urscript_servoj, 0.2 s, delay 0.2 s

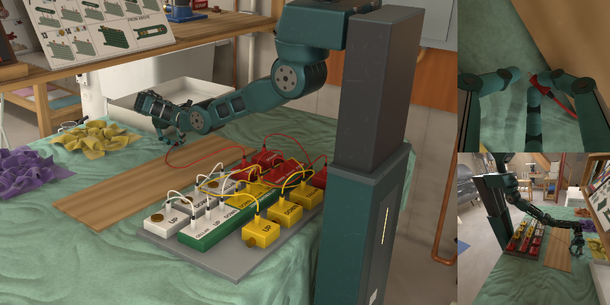R joints 4 52 40 -62 -75 -114, 646 -202 819, -6 -43 -90, -39 84 -38, 20, tips 0 -27 152, 12 7 151, -11 7 151. Torso joints 572. Base. Camera -488 1075 1549, 53 -74 -42, -81 -59 2
servoj([0.0760, 0.9101, 0.7010, -1.0807, -1.3170, -1.9936])
rq_move(221)
set_thumb([0.000, -0.027, 0.152])
set_index([0.012, 0.007, 0.151])
set_middle([-0.011, 0.007, 0.151])
set_torso([0.572])
set_base([0.000, 0.000, 0.0000])

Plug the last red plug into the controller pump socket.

servoj([0.0763, 0.8886, 0.8034, -1.0645, -1.3566, -2.0676])
rq_move(247)
set_index([0.004, 0.002, 0.146])
set_middle([-0.003, 0.002, 0.146])
set_base([0.000, 0.000, -0.0001])
